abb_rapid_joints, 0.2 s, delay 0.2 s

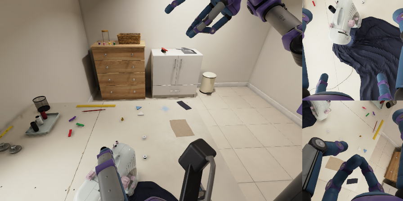R joints 38 115 135 -109 96 -58, 437 -416 602, 61 -20 -77, -35 -94 -4, 35, tips 0 -27 179, 109 0 179, 0 27 179, 10 0 149. L joints 63 -8 61 97 -145 98, 737 7 403, 2 -65 -76, -97 -20 15, 195, tips 0 110 179, 110 0 179, 0 -110 179, -110 0 179. Camera 737 91 675, -24 -81 -54, -96 28 1
T_ROB_R: MoveAbsJ [38.5,115.1,134.5,-109.1,96.5,-58.3], vmax, fine, tool0;
T_ROB_R: g_MoveTo 34.8;
T_ROB_R: Set_thumb [0.0,-27.4,179.1];
T_ROB_R: Set_index [109.4,0.0,179.0];
T_ROB_R: Set_middle [0.0,27.0,179.3];
T_ROB_R: Set_ring [10.3,0.0,148.7];
T_ROB_L: MoveAbsJ [62.6,-7.6,60.6,97.2,-145.0,97.6], vmax, fine, tool0;
T_ROB_L: g_MoveTo 195.4;
T_ROB_L: Set_thumb [0.0,109.8,178.8];
T_ROB_L: Set_index [109.9,0.0,178.8];
T_ROB_L: Set_middle [0.0,-109.9,178.8];
T_ROB_L: Set_ring [-109.9,0.0,178.8];

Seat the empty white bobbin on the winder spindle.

T_ROB_R: MoveAbsJ [30.0,107.5,131.1,-115.5,89.6,-60.0], vmax, fine, tool0;
T_ROB_R: g_MoveTo 34.7;
T_ROB_R: Set_thumb [0.0,-27.8,179.3];
T_ROB_R: Set_middle [0.0,27.5,179.0];
T_ROB_R: Set_ring [25.3,0.0,125.8];
T_ROB_L: MoveAbsJ [62.6,-7.6,60.5,97.2,-144.9,97.5], vmax, fine, tool0;
